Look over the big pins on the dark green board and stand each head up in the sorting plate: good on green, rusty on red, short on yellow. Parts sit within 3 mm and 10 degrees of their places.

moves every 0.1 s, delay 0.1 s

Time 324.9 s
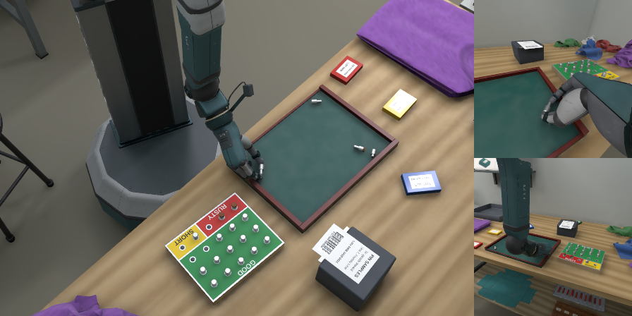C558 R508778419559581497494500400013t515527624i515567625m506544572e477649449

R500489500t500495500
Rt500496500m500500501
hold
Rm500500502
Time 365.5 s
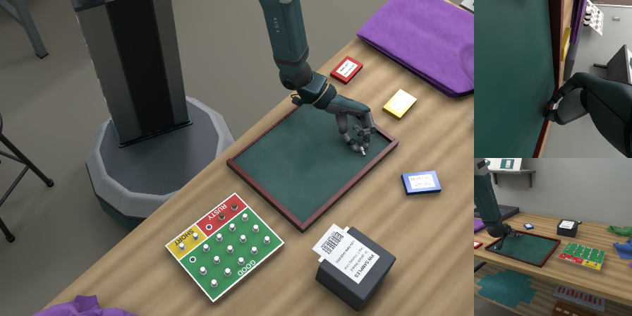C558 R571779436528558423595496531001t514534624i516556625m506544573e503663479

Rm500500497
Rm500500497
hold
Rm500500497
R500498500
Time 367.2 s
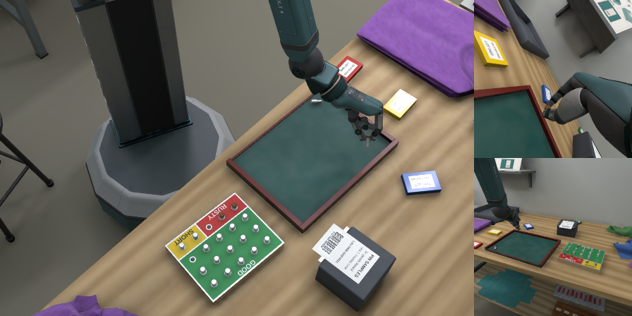C558 R572765433523593470588467467002t514533625i516556626m506544567e501646475

R495495488529526486500
R485497479527527487500
R474498469525528488500t501507498i501494498m500500499
R461499461522529488500t501508497i501493497m500500498
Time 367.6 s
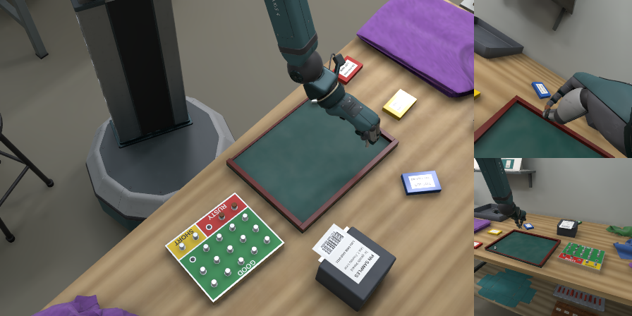C558 R570763429536593499562475426002t514533625i517556626m506544567e498644471

R452500456518528489500t500506498i500495498m500500499
R445502455513525491500
R441502455510523493500t501507498i501494498
R438502457508521495500t501508498i501492498m500500499
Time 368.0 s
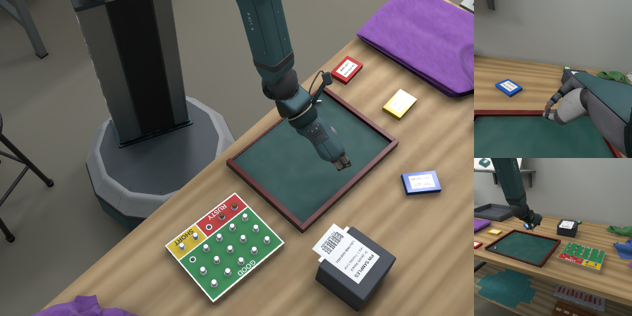C558 R553763413551586506526491404002t514533624i516556625m507545565e490642461

R436502460505519496500t501509498i501491497
R434503464503517497500t502510497i502490496m500500498
R432503467501515499500t502511497i502489496
R431503471500514500500
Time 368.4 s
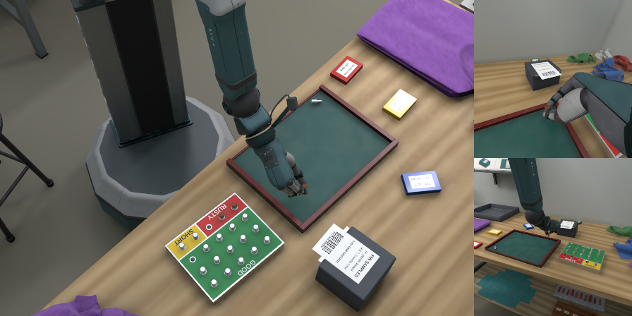C558 R528763397558582498498499400002t514533624i516555625m507545564e478640451

R430503474500514500500
R430504478500514500500t501510497i501491497m500501499
R430506481500513501500t501511497i501490497
R435509486500512501500i502490496
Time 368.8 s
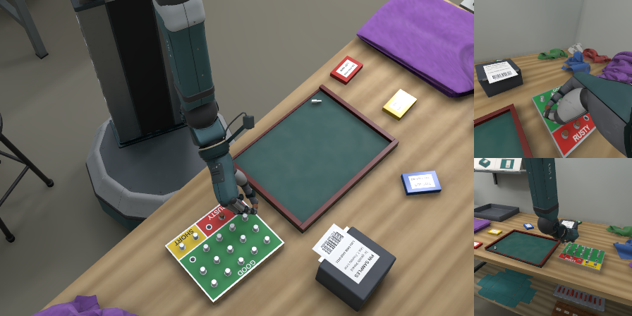C558 R501765386557581487479499402002t514534624i516555625m507545563e464639443

R445511490500510500500t502511497
R466512495500506500500t502510497i502491496
R486511497t502509497i501492497
Rt501506499i500495499m500499501
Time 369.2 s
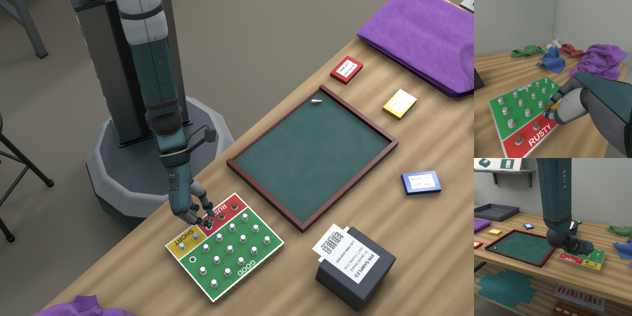C558 R480769381554581479465499406002t514534624i517555625m507546563e453642438

R499502500500500500500t501505499i500496499m500499502
Rm500499503
Ri501495498
hold
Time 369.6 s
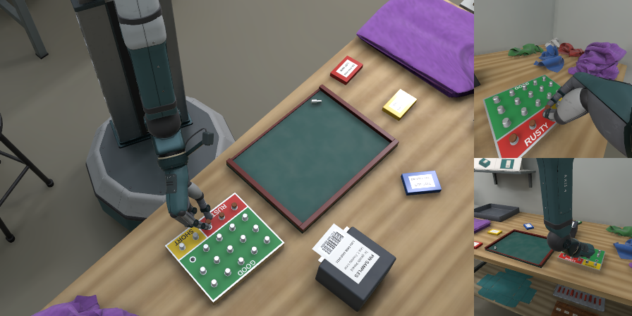C558 R479770381554581479465499406002t514533625i516556626m507544565e453644438

hold
R500504500
R500507500
R500506500
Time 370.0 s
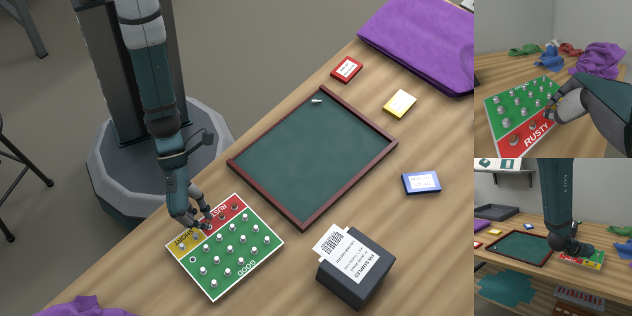C558 R479771381554581479465499406002t514533625i516556625m507544566e453644438

hold
hold
hold
R500502500
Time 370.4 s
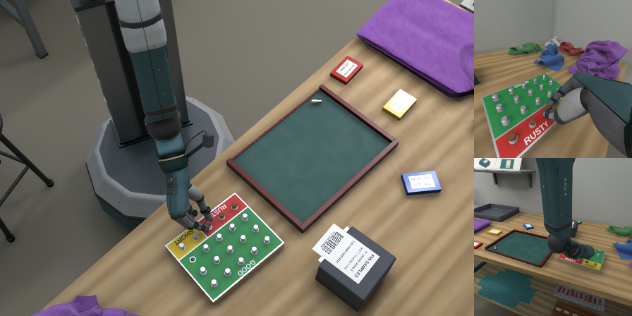C558 R479772381554581479465499406002t514533625i516556625m507544566e453646437

R500504500
R500505500
R500504499
hold
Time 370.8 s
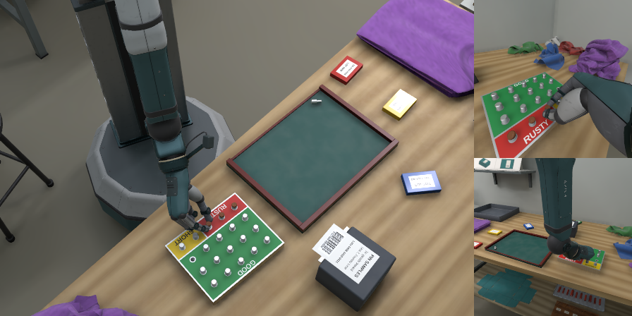C558 R479774381554581479465499406002t514533625i516556625m507544566e453647437

hold
R499500500
hold
hold
